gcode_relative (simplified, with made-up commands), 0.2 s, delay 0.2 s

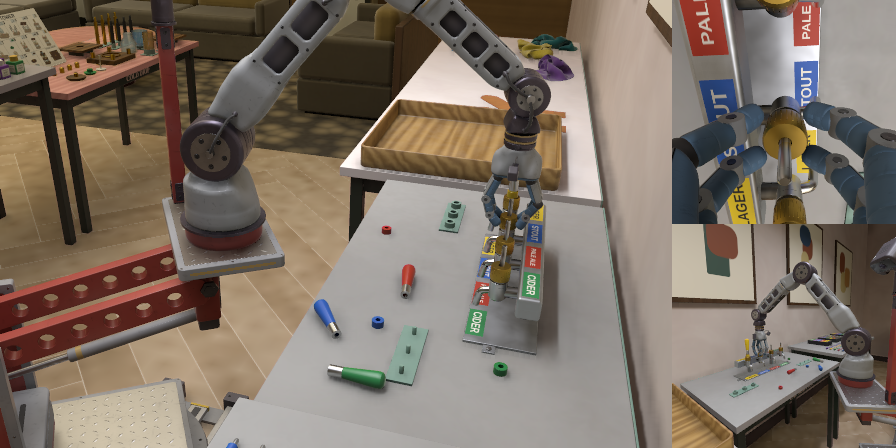R 841 -235 128, 1 0 -100, -81 59 -1, 28, tips 18 -22 147, 18 22 147, -18 22 146, -18 -22 146. Base. Camera 130 -1254 700, 29 85 -45, 95 -31 2

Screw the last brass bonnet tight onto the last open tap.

G91 G1 X0.0 Y0.0 Z0.0 A0.0 B0.0 C0.0 S12.8
M100 (thumb) 0.0 4.2 0.0
M100 (index) 0.0 -3.8 0.0
M100 (middle) 0.0 -3.0 0.0
M100 (ring) 0.0 2.8 0.0
